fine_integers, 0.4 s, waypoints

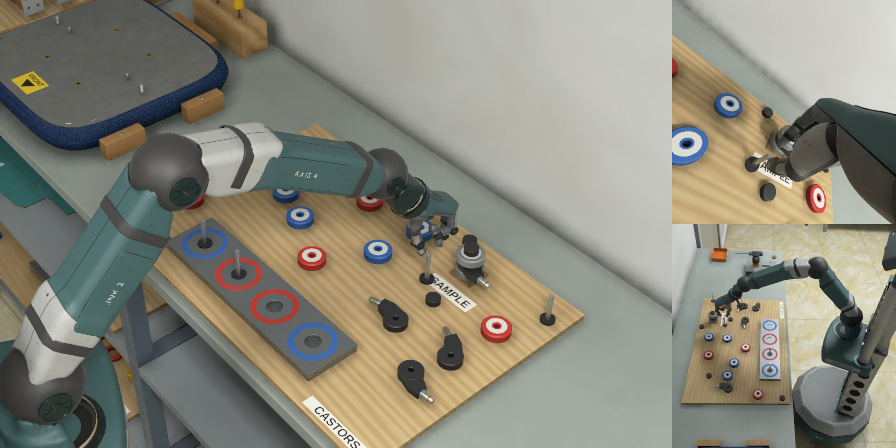R 691 191 95, 0 0 -100, 96 27 0, 10, tips 15 29 124, 15 65 125, 6 44 74. Base. Camera 174 -992 1264, 22 72 -66, 96 -29 0
69083,19068,9532,18980,25017,-15,971,1503,2948,12432,1537,6471,12526,634,4368,7445,0,0,0

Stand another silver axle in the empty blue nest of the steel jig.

69042,19080,7252,18972,24992,-5,918,1500,2901,12431,1492,6447,12528,629,4376,7464,17,0,-5
